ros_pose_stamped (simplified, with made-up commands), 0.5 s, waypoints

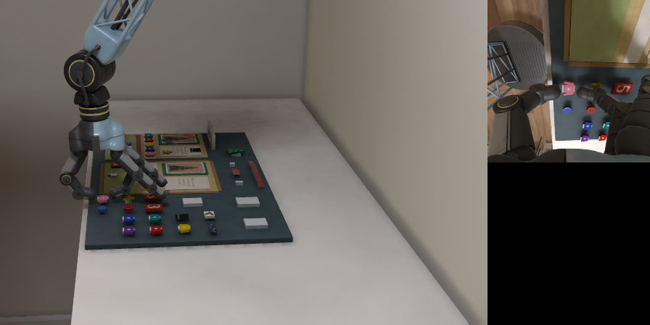R 402 62 877, 6 -1 -100, 99 -13 6, 26, tips 0 -26 158, 30 125 156, 0 24 160, -30 122 160. Camera 249 -1532 1542, 26 90 -34, 96 -27 3
pose: {position: {x: 0.4015, y: 0.0623, z: 0.8772}, orientation: {x: 0.752, y: 0.658, z: 0.020, w: 0.022}}
gripper: {position: 0.0262}
thumb: {thumb_x: 0.0000, thumb_y: -0.0259, thumb_z: 0.1577}
index: {index_x: 0.0303, index_y: 0.1251, index_z: 0.1564}
middle: {middle_x: 0.0000, middle_y: 0.0236, middle_z: 0.1598}
ring: {ring_x: -0.0303, ring_y: 0.1218, ring_z: 0.1596}

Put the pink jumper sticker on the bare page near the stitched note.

pose: {position: {x: 0.4016, y: 0.0624, z: 0.8769}, orientation: {x: 0.750, y: 0.660, z: 0.019, w: 0.023}}
gripper: {position: 0.0104}
thumb: {thumb_x: 0.0000, thumb_y: -0.0188, thumb_z: 0.1577}
index: {index_x: 0.0303, index_y: 0.1252, index_z: 0.1563}
middle: {middle_x: 0.0000, middle_y: 0.0141, middle_z: 0.1598}
ring: {ring_x: -0.0303, ring_y: 0.1258, ring_z: 0.1557}
